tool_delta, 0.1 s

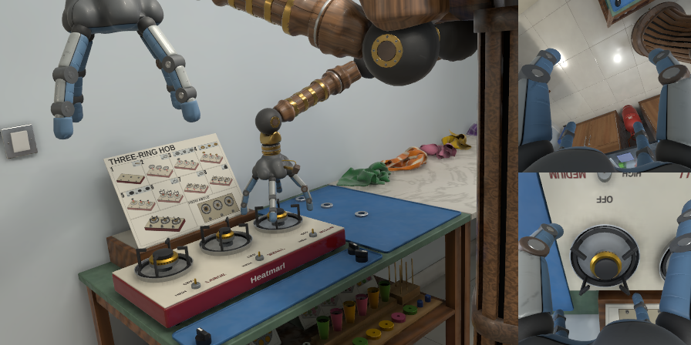R 6 533 1580, 0 100 0, -100 0 10, 192, tips 0 -105 179, 146 0 157, 0 106 180, -146 0 158. L -191 80 718, 0 100 0, 51 0 86, 195, tips 0 110 179, 110 0 179, 0 -110 179, -110 0 179. Base. Camera 661, -2 25 97, 100 10 0

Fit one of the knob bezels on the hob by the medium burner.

R499500487500500500482t500510499i500500500m500489499r500500500 L500500500 B500500500
